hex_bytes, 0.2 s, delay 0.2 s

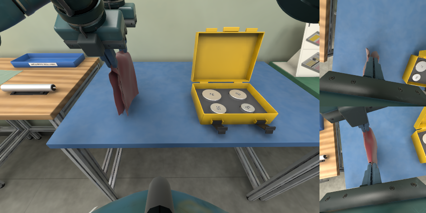R -124 142 329, -1 86 51, 100 1 1, 2. L -125 153 465, 0 99 16, 100 0 1, 2. Base. Head 0 42. Camera 1184, 0 67 74, 100 0 0

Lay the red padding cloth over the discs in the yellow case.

800800800800800800FFF800800800800800800F5980074A801800800
